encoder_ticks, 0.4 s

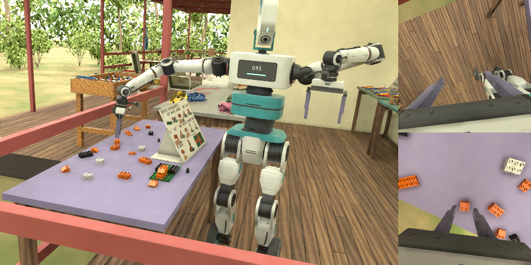R joints 58 84 -93 54 -75 54 -153, 320 -737 55, 6 -10 -99, 85 52 0, 51. L joints -3 114 12 124 114 -83 36, 329 361 326, 0 0 -100, 0 -100 0, 128. Torso joints 400. Base. Camera 1880 439 618, -89 -38 -26, -41 91 7
2711,2998,991,2667,1197,2664,303,51,2009,3341,2185,3464,3346,1101,2460,128,400,0,0,2048

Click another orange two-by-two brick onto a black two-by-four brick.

2686,2976,986,2638,1224,2641,274,51,2007,3343,2186,3463,3347,1102,2460,128,400,0,0,2048
